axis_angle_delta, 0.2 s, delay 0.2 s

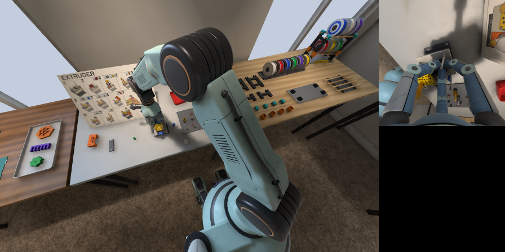R 434 259 844, -16 0 -99, 64 -76 -11, 7, tips 0 -12 147, 10 6 147, -10 6 146. Base. Head -17 61. Camera 38 190 1450, 46 -14 -88, -30 -95 0

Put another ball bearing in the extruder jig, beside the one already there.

position: 0.5 0.0 2.1; gripper: 0.7; thumb: 0.0 0.0 0.0; index: 0.1 0.1 0.0; middle: 0.0 0.0 0.0
base: 0.0 0.0 0.0
